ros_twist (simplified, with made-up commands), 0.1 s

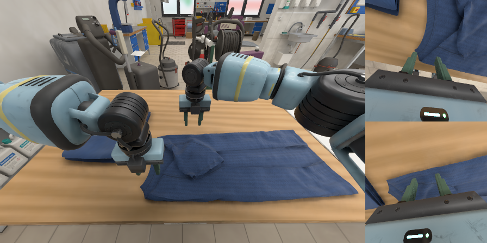R 598 -44 89, 0 0 -100, 3 -100 0, 46. L 390 103 84, 0 0 -100, 3 -100 0, 46. Base. Head 0 42. Camera 217 0 436, 74 0 -67, 0 -100 0

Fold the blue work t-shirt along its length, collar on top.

right_twist: {linear: {x: -0.042, y: 0.107, z: -0.009}, angular: {x: 0.00, y: 0.00, z: 0.00}}
right_gripper: {position: 0.046}
left_twist: {linear: {x: -0.029, y: -0.016, z: -0.028}, angular: {x: 0.00, y: 0.00, z: 0.00}}
left_gripper: {position: 0.046}
cmd_vel: {linear: {x: 0.000, y: 0.000}, angular: {z: 0.00}}
head: {pan: 0.00, tilt: 0.00}
